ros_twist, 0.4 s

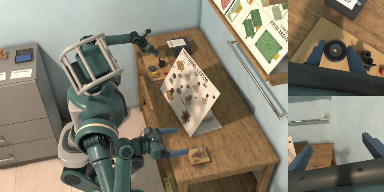R 381 -339 428, 95 25 -17, 27 -95 13, 110. L 316 712 78, 57 33 -75, 50 -86 1, 48. Base. Camera 294 -1167 1436, -3 73 -68, 100 -1 -5

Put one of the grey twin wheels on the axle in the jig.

right_twist: {linear: {x: 0.000, y: 0.000, z: 0.000}, angular: {x: 0.00, y: 0.00, z: 0.00}}
right_gripper: {position: 0.110}
left_twist: {linear: {x: 0.039, y: -0.161, z: 0.162}, angular: {x: -0.02, y: 0.01, z: -0.02}}
left_gripper: {position: 0.038}
cmd_vel: {linear: {x: 0.000, y: 0.000}, angular: {z: 0.000}}
